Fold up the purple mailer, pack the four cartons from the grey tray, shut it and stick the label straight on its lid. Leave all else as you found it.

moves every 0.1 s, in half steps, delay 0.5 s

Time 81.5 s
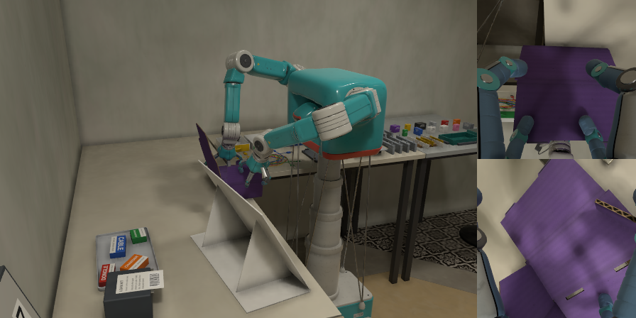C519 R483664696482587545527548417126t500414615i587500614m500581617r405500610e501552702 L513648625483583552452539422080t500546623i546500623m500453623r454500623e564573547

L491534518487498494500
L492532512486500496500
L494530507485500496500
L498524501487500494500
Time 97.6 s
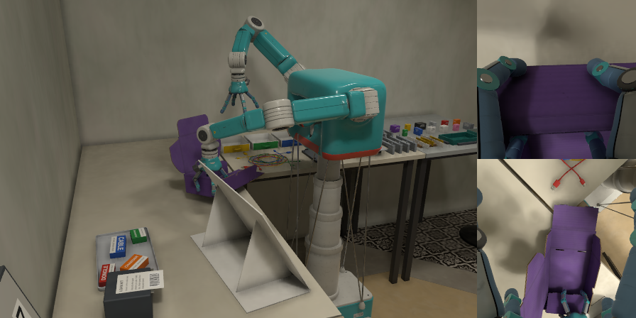C519 R499602707501600501532501405126t500414615i586500615m500587614r423500622e515522772 L474659619501600499403500476078t500546623i545500623m500455623r454500623e534580588

Lt500504500i504502500m500495500r496502500
Lt500503500i504502500m500496500r496501500
Lt500502500i503501500r496501500
Li502501500m500498500r497501500
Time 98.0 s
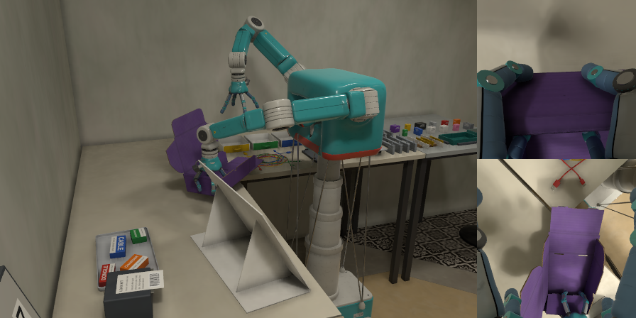C519 R499602707501600501532501405126t500414615i586500615m500587614r423500622e515522772 L474659619501600499403500476070t500542623i540500623m500459623r458500623e534580588

Lt500501500i501501500r498501500
L502496501t500498500i499501500m500501500r501501500
Lt500495500i495501500m500506500r506501500
Lt500491499i489501499m500512499r512501499
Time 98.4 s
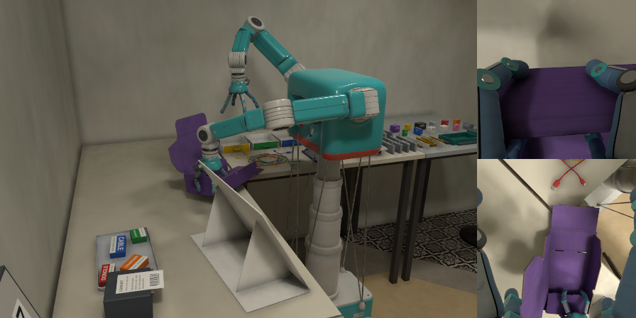C519 R499602707501600501532501405126t500414615i586500615m500587614r423500622e515522772 L475659619501600499403500476080t500547623i546500623m500454623r453500623e534580587

L502494501t500490499i486501499m500514499r514501499
L502476501t500480496i472502494m500526494r527502494
L502452501t500470491i460502484m500538485r539502485
L519428493500496500500t500477493i468502487m500530489r532502488
